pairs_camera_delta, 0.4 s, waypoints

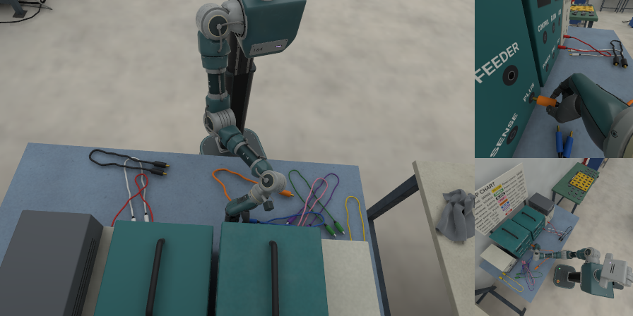R -8 249 1062, -10 90 43, -100 -9 -3, 5, tips 15 33 124, 16 63 125, 7 45 62, -10 43 56, -22 42 51. Base. Camera 1108, 8 -48 -87

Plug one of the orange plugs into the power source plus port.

position x=-2 y=+2 z=-1 rotation rx=+0.0 ry=+0.1 rz=+0.2 grip=-5 thumb thumb_x=+5 thumb_y=+31 thumb_z=-14 index index_x=+5 index_y=-32 index_z=-16 middle middle_x=+0 middle_y=+0 middle_z=+0 ring ring_x=+0 ring_y=+0 ring_z=+0 little little_x=+1 little_y=-1 little_z=+1 | base forward=+0 left=+0 turn_left=+0.0
